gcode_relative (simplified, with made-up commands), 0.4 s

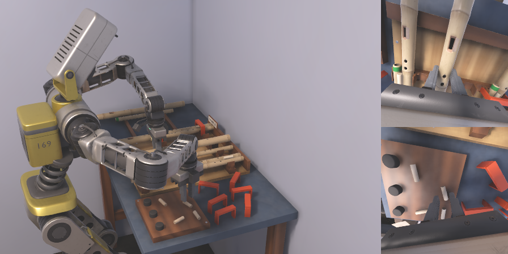R 349 -311 63, 0 0 -100, 96 28 0, 25. L 360 -20 89, 0 0 -100, 9 100 0, 29. Base. Camera -226 -1457 988, 41 79 -45, 89 -46 0

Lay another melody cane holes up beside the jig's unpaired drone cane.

T1 G91 G1 X0.0 Y0.0 Z-18.1
T2 G91 G1 X-0.2 Y-0.1 Z-28.3 A0.0 B0.0 C0.0 S19.1
